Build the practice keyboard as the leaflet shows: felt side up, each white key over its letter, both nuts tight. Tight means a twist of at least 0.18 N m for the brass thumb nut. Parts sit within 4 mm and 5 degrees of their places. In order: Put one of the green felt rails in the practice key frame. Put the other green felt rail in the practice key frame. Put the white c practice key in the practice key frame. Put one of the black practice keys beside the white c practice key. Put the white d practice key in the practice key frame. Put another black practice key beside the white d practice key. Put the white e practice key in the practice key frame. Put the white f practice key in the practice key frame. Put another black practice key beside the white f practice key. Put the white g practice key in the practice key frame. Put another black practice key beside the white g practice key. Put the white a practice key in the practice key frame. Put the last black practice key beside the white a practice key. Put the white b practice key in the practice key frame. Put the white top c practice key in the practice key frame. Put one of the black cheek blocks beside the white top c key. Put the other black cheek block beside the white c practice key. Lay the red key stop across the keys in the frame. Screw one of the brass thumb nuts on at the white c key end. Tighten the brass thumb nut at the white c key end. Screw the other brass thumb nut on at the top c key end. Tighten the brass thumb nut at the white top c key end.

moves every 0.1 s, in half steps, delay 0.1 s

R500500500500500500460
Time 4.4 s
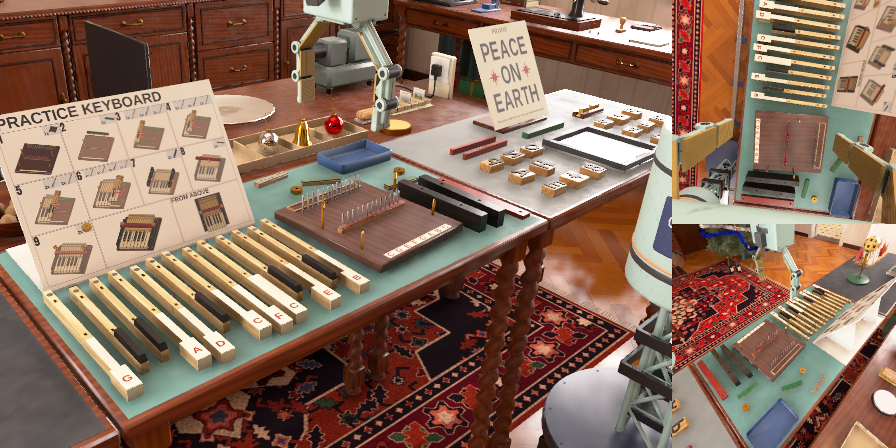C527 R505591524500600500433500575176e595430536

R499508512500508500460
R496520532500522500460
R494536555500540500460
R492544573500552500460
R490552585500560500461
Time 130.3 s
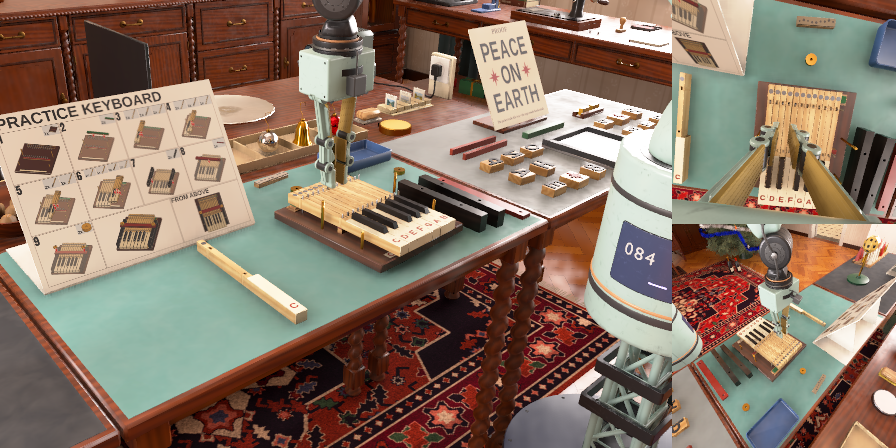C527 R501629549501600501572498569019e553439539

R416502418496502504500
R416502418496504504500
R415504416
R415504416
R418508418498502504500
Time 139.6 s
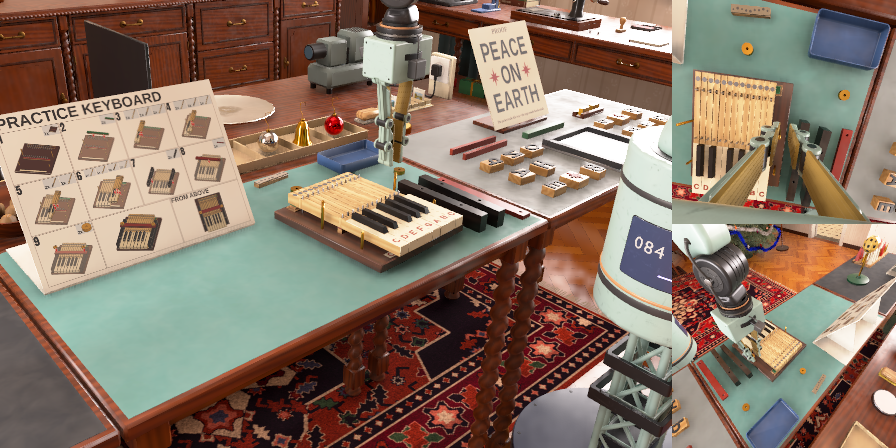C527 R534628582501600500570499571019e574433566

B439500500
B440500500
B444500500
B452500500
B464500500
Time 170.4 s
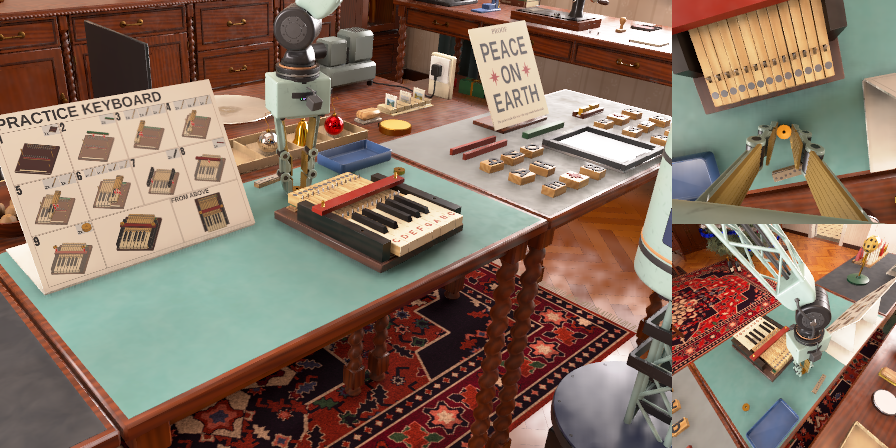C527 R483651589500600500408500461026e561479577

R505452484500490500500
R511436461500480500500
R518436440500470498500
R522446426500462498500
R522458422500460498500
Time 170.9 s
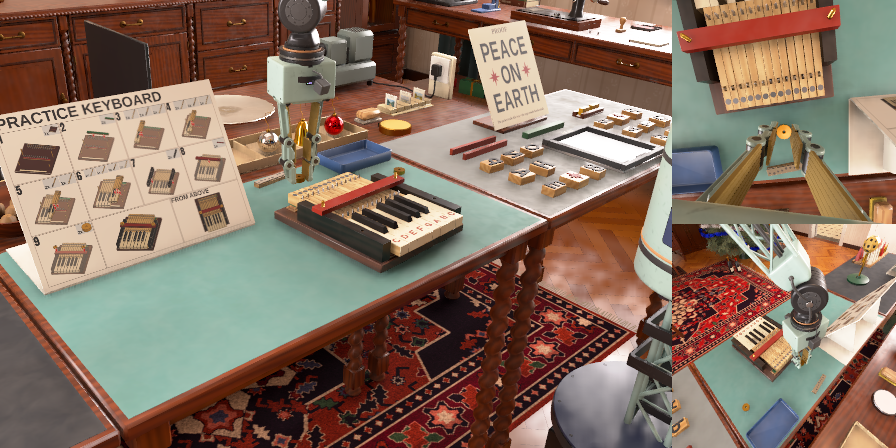C527 R485640582499600500414499449026e566469572

R522470424500460498500
R520476424500460496500
R522478424498460496500
R522482424498458498500
R522480424498458498500
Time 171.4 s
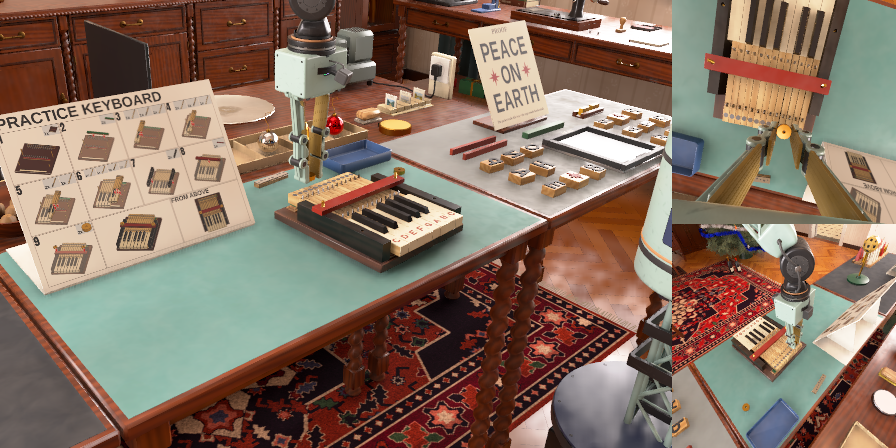C527 R490631562499600501438500422026e572461559

R522480424498460498500
R520486424498462498500
R521490428498462498500
R518496440498468498500
R513502457498478498500
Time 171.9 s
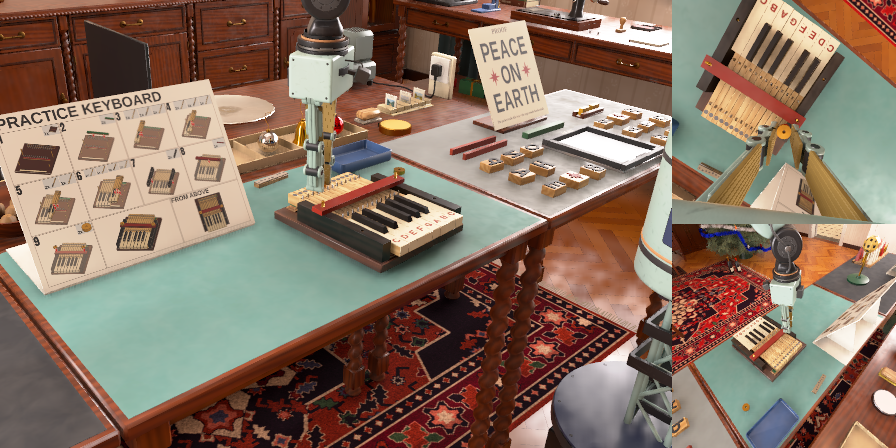C527 R496627543500600501470501405026e576455548

R506508479
R502508494498496500500
R500506500
R500504500
hold
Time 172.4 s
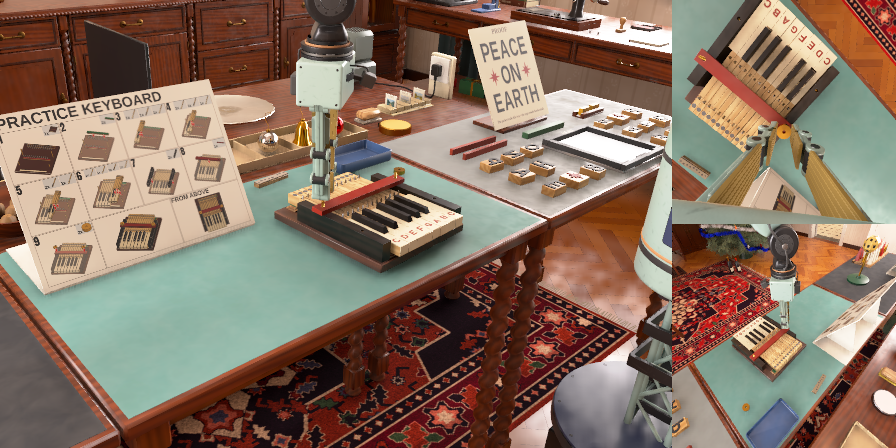C527 R498629537500600500480500402026e576456544

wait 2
R500502498
R500506498
R500510498
R500510500
R500510500
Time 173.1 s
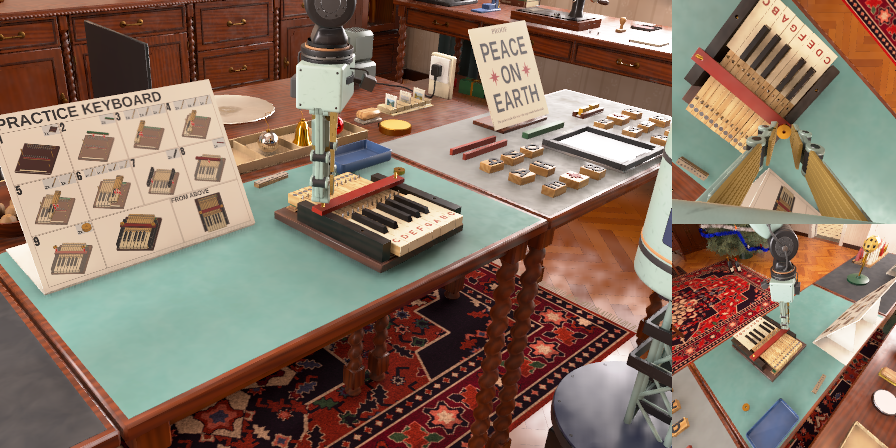C527 R498630537500600500480500402026e575457544

R500510500
R500510500
R500510500
hold
hold
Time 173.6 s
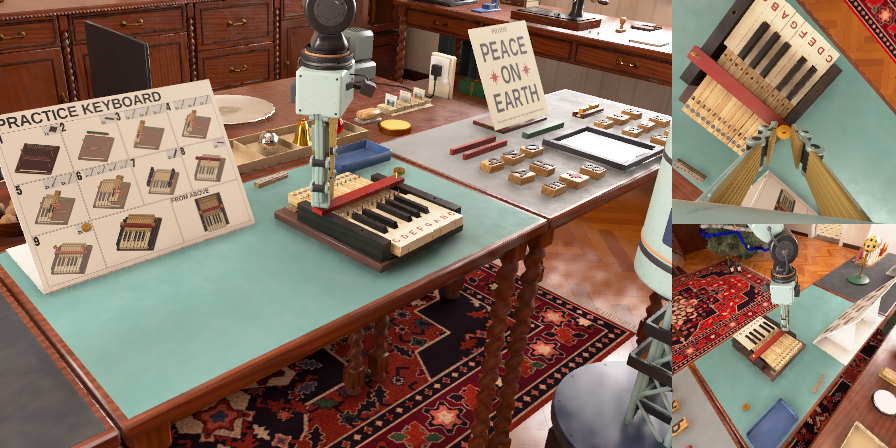C527 R498632537500600500480500402026e574458544

R500502500500534500500
R500502500500568500500
R500502500500582500500
R500502500500582500500
R500502500500582500500
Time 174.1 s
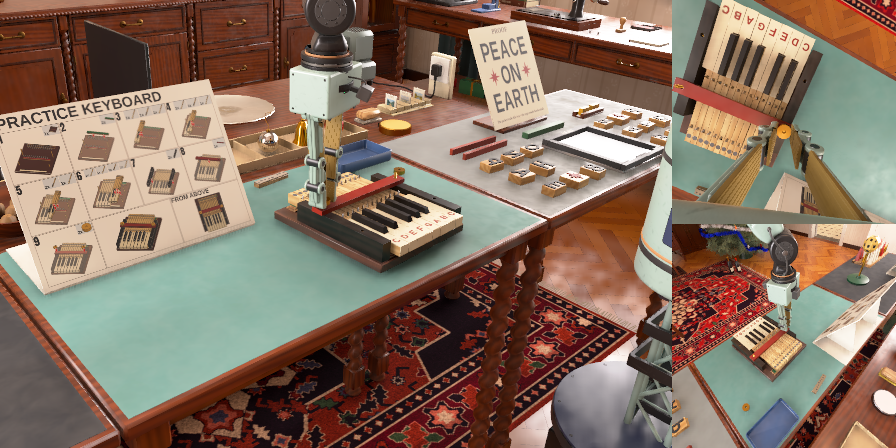C527 R498633537500600500445500417025e574458544

R500502500500582500500
R500502498500582500500
R498502498500582500500
R498502498500582500500
R498502500498582500500
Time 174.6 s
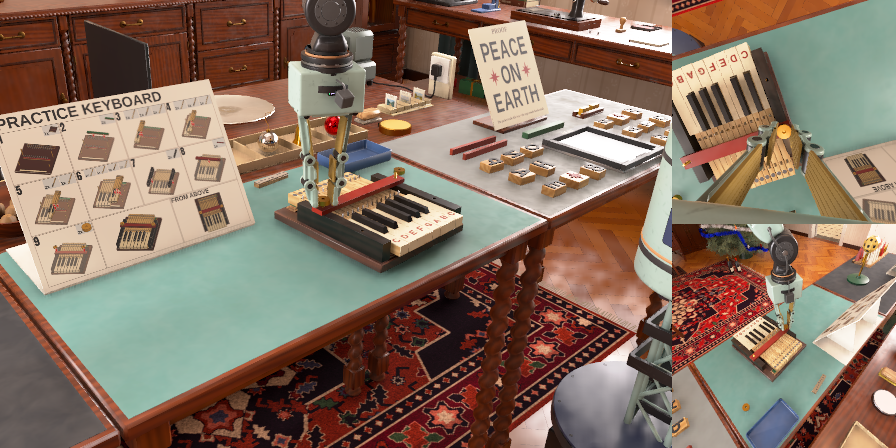C527 R498633537500600501403500476025e574458544

R498502500498584500500
R498502500500584500500
R498502498500582500500
R498500498500582500500
R498500498498582500500
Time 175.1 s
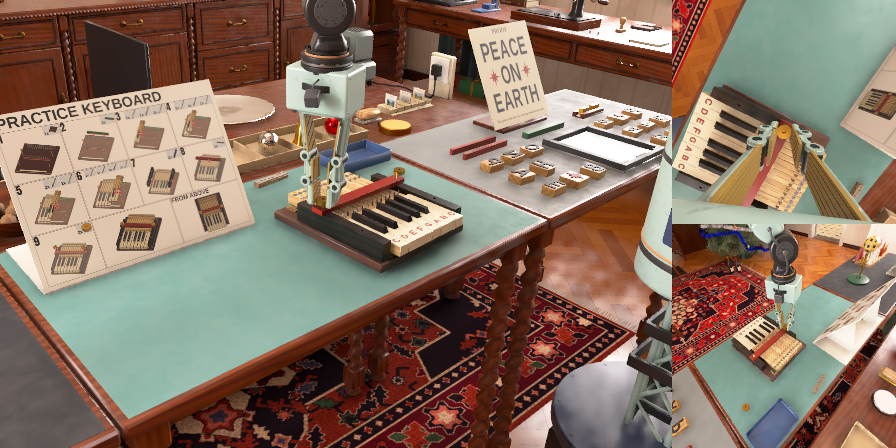C527 R498633537500600501413500549025e574458544

R498500498500582502500
R498500500500582502500
R498500500500582500500
R498500500498582500500
R498500500500582500500
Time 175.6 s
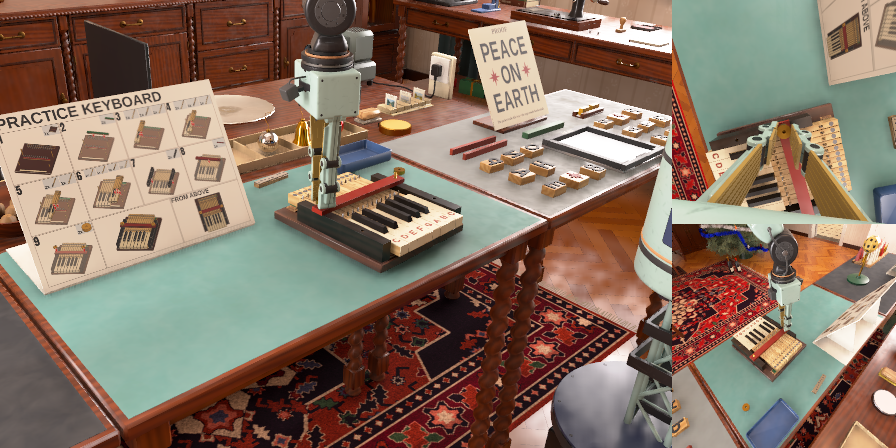C527 R498633537500600500469500595025e574458544

R498500500500584502500
R498500500500584500500
R498500500500582502500
R498500500500582500500
R498500500500582502500
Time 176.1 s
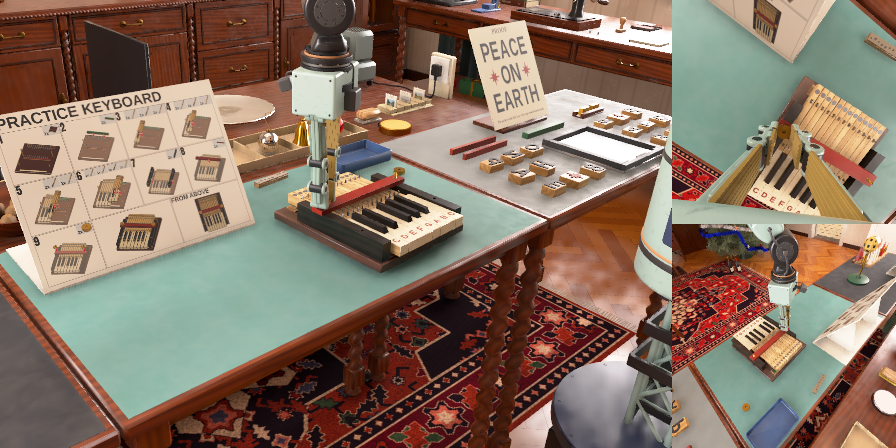C527 R498633537500600500542500591025e574458544

R498500500498582500500
R498500500500582500500
R498500500500582500500
R498500500500582502500
R498500500500582502500
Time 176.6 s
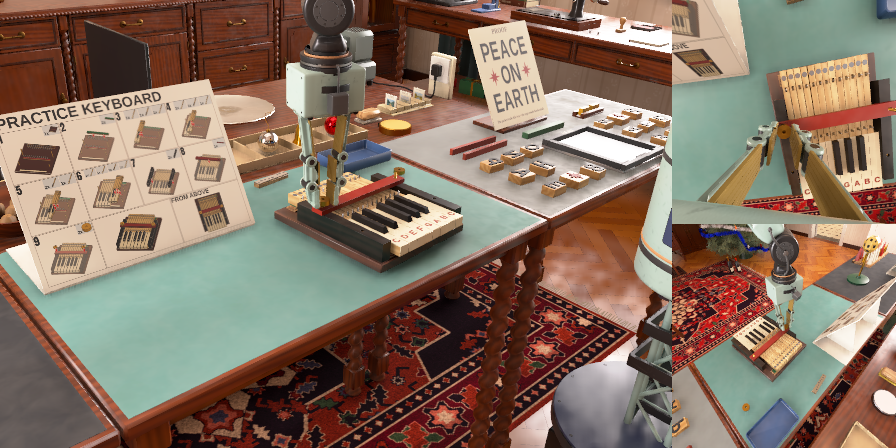C527 R498633537501600500593499538025e574458544

R498500500500584500500
R498500500500584500500
R498500500500582502500
R498500500500582502500
R500500500500582500500
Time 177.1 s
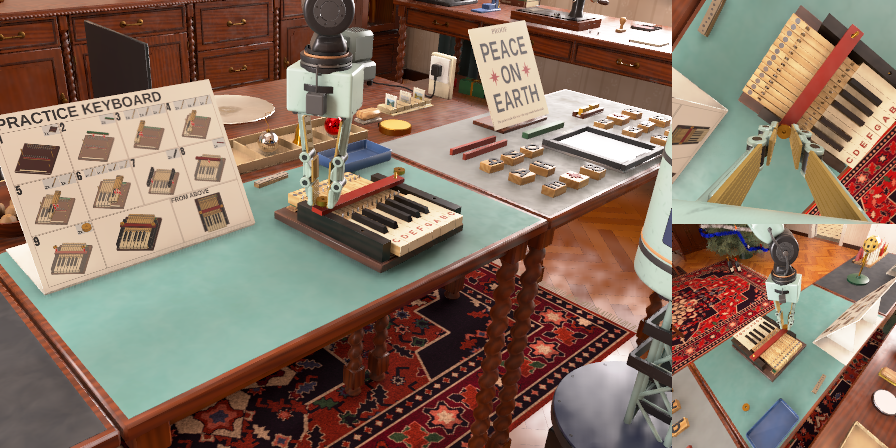C527 R498633537500600500593500464025e574458544

R500500500500582500500
R500500500500582502500
R500500500500578500500
R500500500500548500500
R500500500500518500500
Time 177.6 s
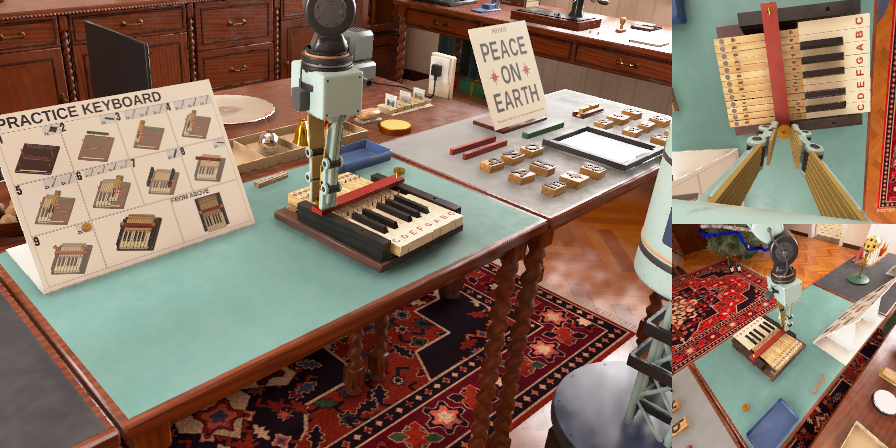C527 R498633537500600500545500411025e574458544

hold
hold
R500500500500500500510
R500500500500500500509
hold
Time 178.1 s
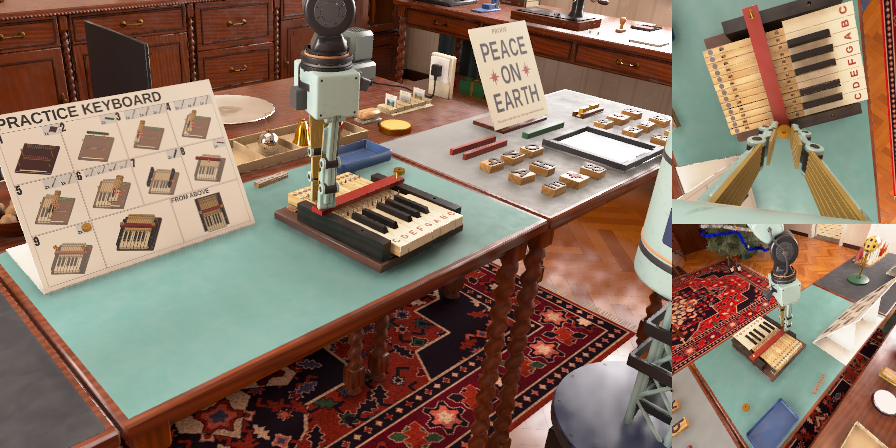C527 R498633537500600500538500407027e574458544

hold
R500500500500494500500
R500500500500466500500
R500500500500436500500
R500500500500418500500
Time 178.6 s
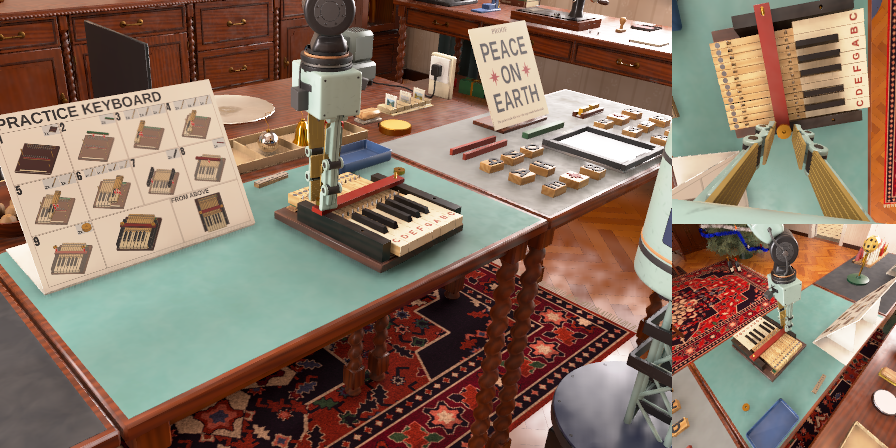C527 R498633537500600500552500415034e574458544

R500500500500416500500
R500500500500416500500
R500500500500416500500
R500500500500416500500
R500500500500416500500
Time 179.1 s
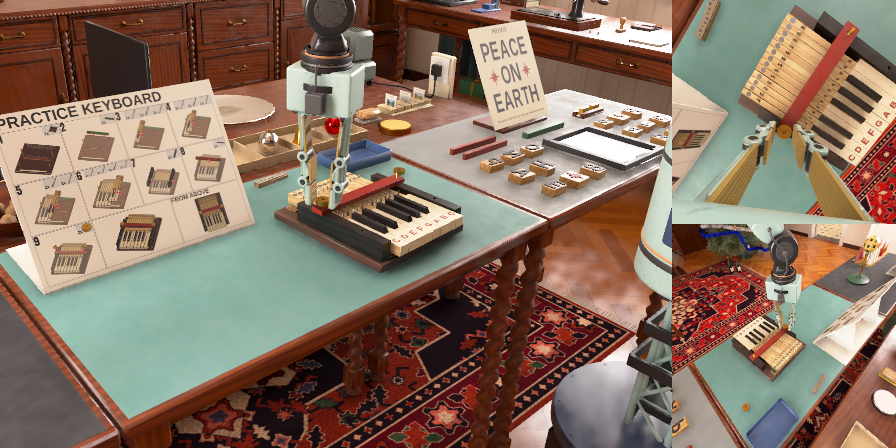C527 R498633537500600500597500474034e574458544

R500500500500416500500
R500500500500416500500
R500500500500416500500
R500500500500416500500
R500500500500416500500
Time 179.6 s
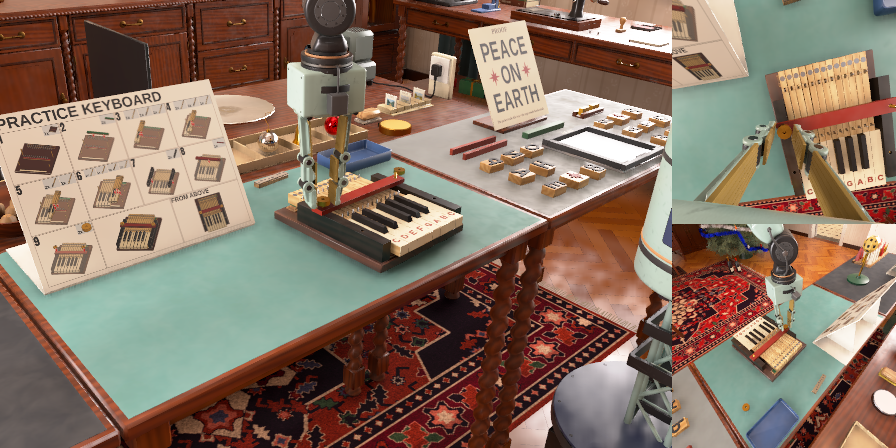C527 R498633537500600500588500548034e574458544

R500500500500416500500
R500500500500416500500
R500500500500416500500
R500500500500416500500
R500500500500416500500
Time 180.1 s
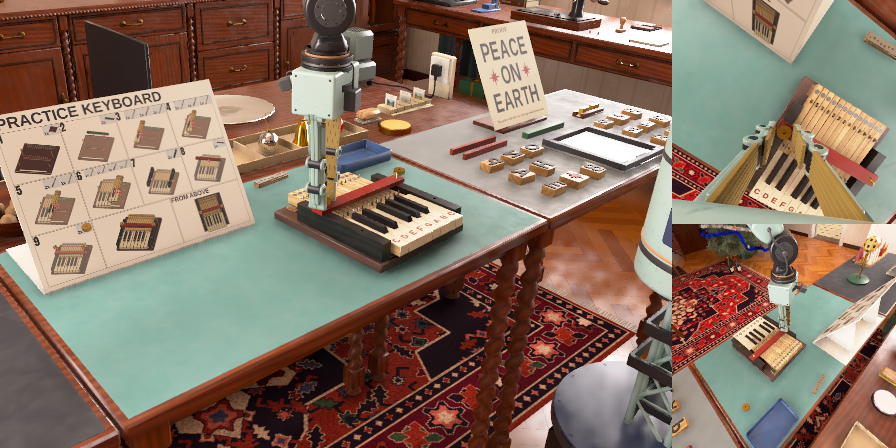C527 R498633537500600500530500595034e574458544

R500502500500416500500
R500502500500416500500
R500500500500416500500
R500498500500416500500
R500500500500416500500
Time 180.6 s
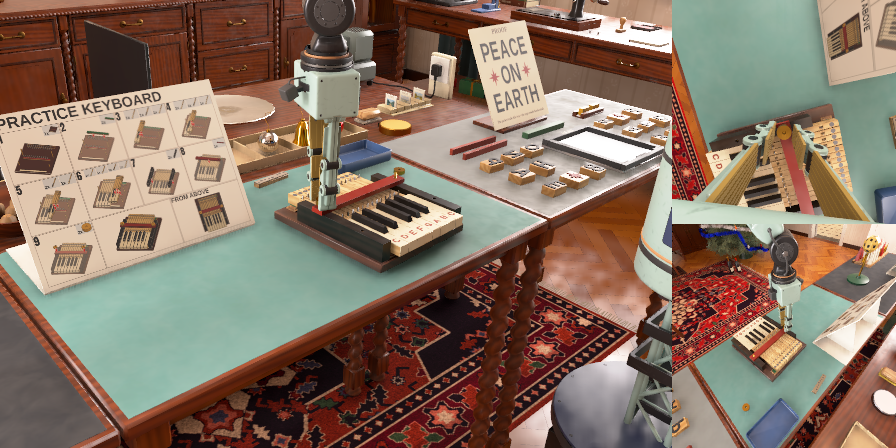C527 R498633537500600500456500590034e574458544

R500502500500416500500
R500500500500416500500
R500498500500416500500
R500500500500416500500
R500502500500418500500
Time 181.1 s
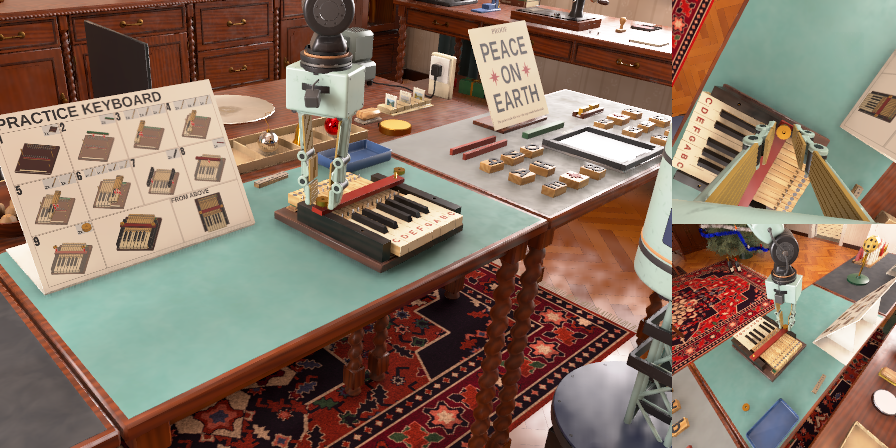C527 R498633537500600500406500534034e574458544

R500500500500418502500
R500498500500416502500
R500500500500416500500
R500502500500416500500
R500502500500416500500
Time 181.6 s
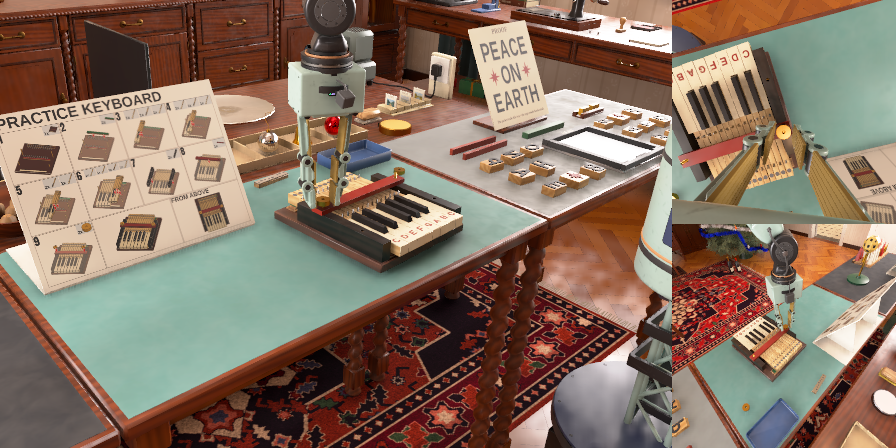C527 R498633537500600500408500460034e574458544

R500498500500416500500
R498500500500416500500
R500500500500422500500
R500500500500450500500
R500500500
